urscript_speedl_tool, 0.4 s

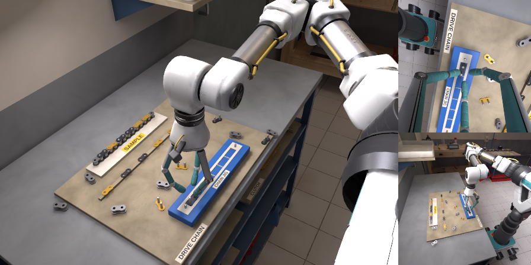R -37 623 525, -3 100 -4, -66 1 75, 24, tips 0 -18 199, 16 9 200, -16 9 200. Base. Camera 694, -2 65 76, 100 3 0

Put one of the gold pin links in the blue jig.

speedl(in_tool([0.046, 0.054, 0.003, -0.02, -0.01, -0.64]), a=5)
rq_move(220)
set_thumb([0.000, 0.000, 0.000])
set_index([0.000, 0.000, 0.000])
set_middle([0.000, 0.000, 0.000])
set_base([0.000, 0.000, 0.000])
